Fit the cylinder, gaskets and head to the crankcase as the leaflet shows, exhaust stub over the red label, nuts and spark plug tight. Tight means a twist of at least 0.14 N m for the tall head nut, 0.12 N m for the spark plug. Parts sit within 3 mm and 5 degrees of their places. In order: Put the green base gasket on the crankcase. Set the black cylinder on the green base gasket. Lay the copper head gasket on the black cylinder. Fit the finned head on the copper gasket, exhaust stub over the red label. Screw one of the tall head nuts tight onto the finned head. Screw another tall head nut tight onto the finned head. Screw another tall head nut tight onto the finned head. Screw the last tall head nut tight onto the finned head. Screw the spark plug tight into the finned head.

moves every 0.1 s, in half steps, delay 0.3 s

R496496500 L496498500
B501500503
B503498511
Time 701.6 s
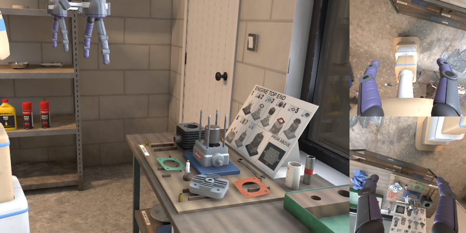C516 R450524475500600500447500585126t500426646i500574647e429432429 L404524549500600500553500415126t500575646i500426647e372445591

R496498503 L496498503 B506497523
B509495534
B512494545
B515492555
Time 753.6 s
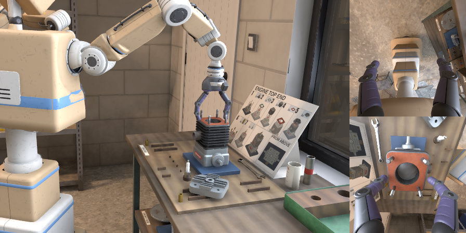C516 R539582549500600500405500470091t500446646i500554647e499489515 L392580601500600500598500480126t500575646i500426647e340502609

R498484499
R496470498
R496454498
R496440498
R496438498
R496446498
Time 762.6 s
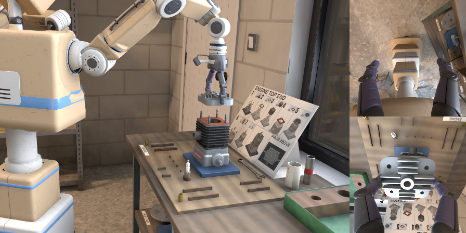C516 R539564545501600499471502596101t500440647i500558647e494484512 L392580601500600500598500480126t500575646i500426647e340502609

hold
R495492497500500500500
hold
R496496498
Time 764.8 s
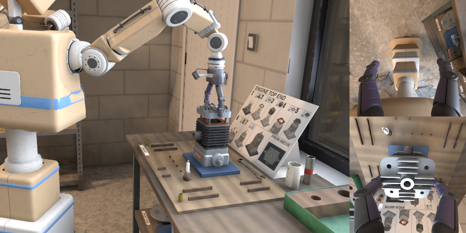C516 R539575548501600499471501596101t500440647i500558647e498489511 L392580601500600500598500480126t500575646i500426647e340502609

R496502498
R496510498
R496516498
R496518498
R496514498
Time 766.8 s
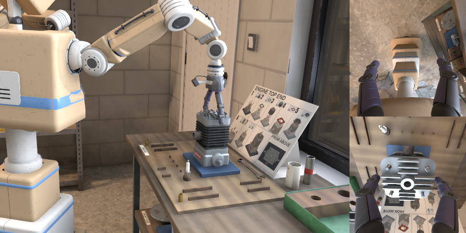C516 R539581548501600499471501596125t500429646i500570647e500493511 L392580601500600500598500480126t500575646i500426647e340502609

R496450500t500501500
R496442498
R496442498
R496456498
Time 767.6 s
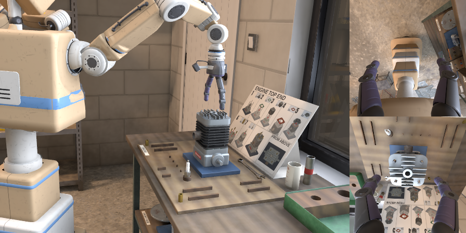C516 R539568548502600499471501596123t500430646i500569647e496485513 L392580601500600500598500480126t500575646i500426647e340502609

B502501500
B508503501
B516507501
B525511501
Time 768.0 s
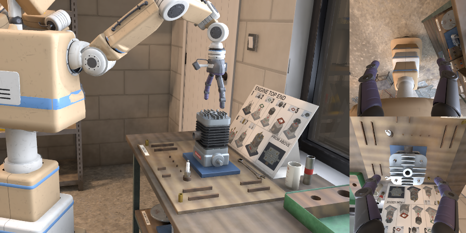C516 R539567548501600499471501596123t500430646i500569647e495485513 L392580601500600500598500480126t500575646i500426647e340502609

B533514502
B539517503
B543518503
B546520503
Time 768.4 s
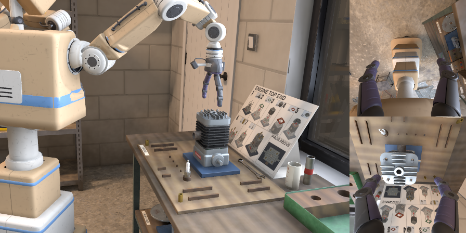C516 R537567556501600500470501596123t500430646i500569647e494485520 L390580609500600500598500480126t500575646i500426647e338502615

B547520503
B544519503
B542518503
B538516503
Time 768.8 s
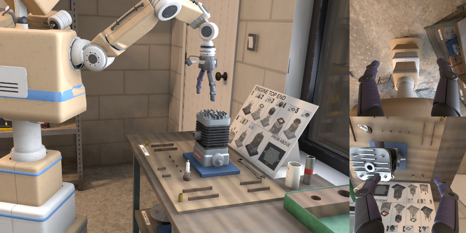C516 R533567577501600499470501595123t500430646i500569647e490485539 L385580629500600500598500481126t500575646i500426647e334502634

B530513502
B523510501
B514506501
hold
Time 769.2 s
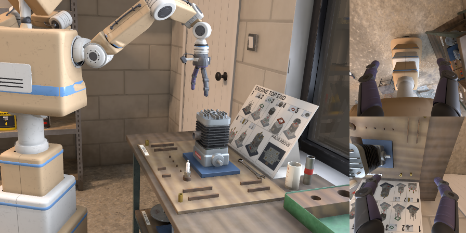C516 R529567598501600499469501595122t500430646i500569647e486485561 L381580648500600500598500482126t500575646i500426647e328501655

hold
hold
hold
hold
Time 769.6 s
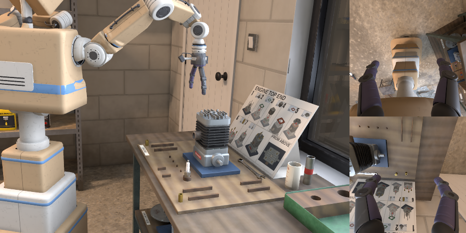C516 R528567602501600499469501595122t500430646i500569647e485485565 L380580651500600500598500482126t500575646i500426647e328501658

R520494484500472500500t500508500i500492500
R547494464500442500500t500512500i500488500
R570496447500418500500t500511500i500489500
R582502442500404500500t500507500i500489500
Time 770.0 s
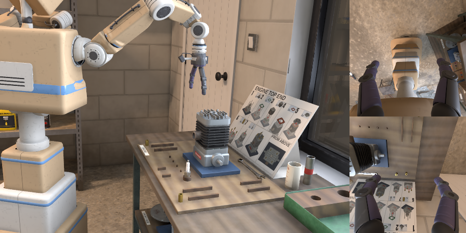C516 R528567602501600499467501594122t500431646i500569647e485485566 L380580651500600500598500482126t500575646i500426647e327502658

R583516445498398499500t500504500i500488500
R579536452498398499500t500504500i500488500
R564562467498396499500t500506500i500489500
R545586484498394499500t500508500i500488500
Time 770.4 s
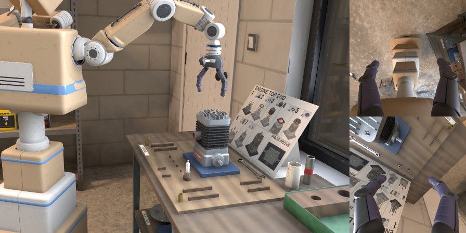C516 R543567591500600500420500560094t500444646i500554647e487486571 L380580651500600500598500482126t500575646i500426647e327502658

R523600504501396498500t500508500i500488500
R507604516501396498500t500508500i500488500
R499604522501396498500t500508500i500488500
R497600521501402498500t500508500i500488500
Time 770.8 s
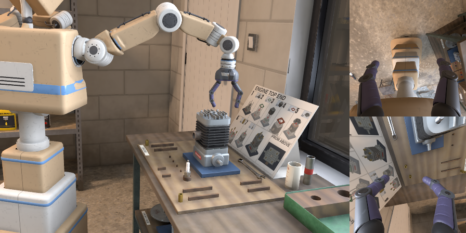C516 R556584586500600499402499481069t500453646i500538647e495499579 L380580651500600500598500482126t500575646i500426647e327502658

R496590516503416499500t500511500i500495500
R494568511503440499500t500512500i500494500
R495538504503466499500t500512500
Rt500503499i500495499
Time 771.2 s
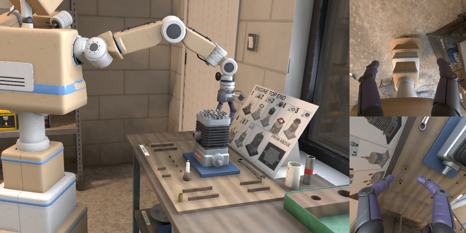C516 R557603590500600498432499427048t500462646i500526647e498507582 L380580651500600500598500482126t500575646i500426647e327502658

R496498500t500512496i500480493
Rt500504499i500495498
R496500500500500500500t500514497i500484494
R497516501500492500500t500499502i500510503
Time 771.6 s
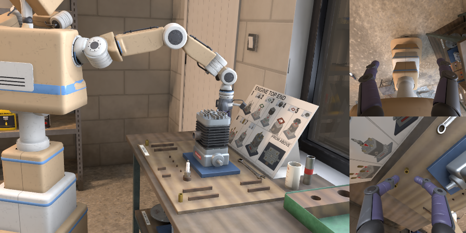C516 R557610591500600499449500414031t500473646i500521646e500513584 L380580651500600500598500482126t500575646i500426647e327502658

R496534503500486500500
R496548503500488500500i500512504
R497548501500492500500
R496540498
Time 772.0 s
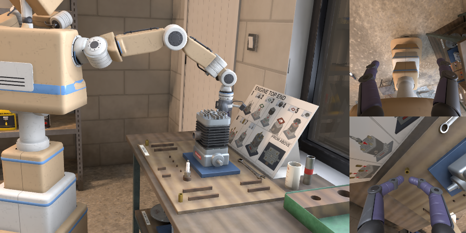C516 R557613592500600499452500412015t500482645i500513644e500514584 L380580651500600500598500482126t500575646i500426647e327502658

R496526498
R496512498
hold
hold
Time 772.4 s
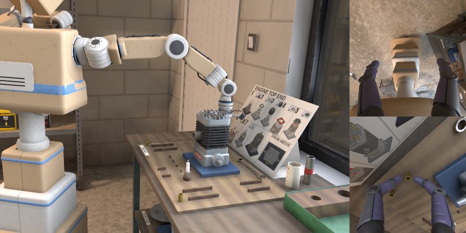C516 R557623592500600499457499410026t500478646i500521646e502523585 L380580651500600500598500482126t500575646i500426647e327502658

hold
hold
hold
R492494498
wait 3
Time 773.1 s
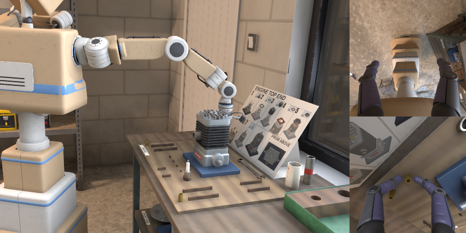C516 R557624592500600499456499410026t500478646i500521646e502525585 L380580651500600500598500482126t500575646i500426647e327502658

Rt500505500i500495500
hold
Rt500505500
Rt500505500i500495500
Rt500505500i500495500
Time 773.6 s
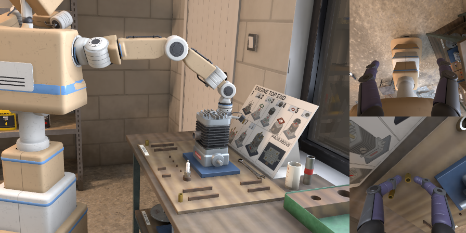C516 R557624592500600499456499410022t500481646i500519646e502525585 L380580651500600500598500482126t500575646i500426647e327502658

Rt500505500i500495500
Rt500502500i500498500
Rt500504498i500493497
Rt500509496i500486494
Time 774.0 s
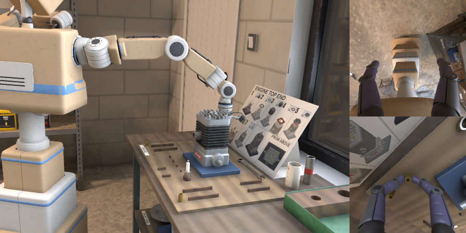C516 R557624592500600499456499410012t500486646i500514647e502525585 L380580651500600500598500482126t500575646i500426647e327502658

Rt500512494i500481491
hold
Rt500512495i500481492
hold
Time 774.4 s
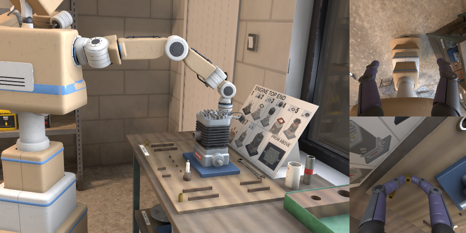C516 R557624592500600499456499410008t500488646i500513646e502525585 L380580651500600500598500482126t500575646i500426647e327502658

hold
R495472497
R495446497500494500500
R491418495500470500500
R489400487500440500500
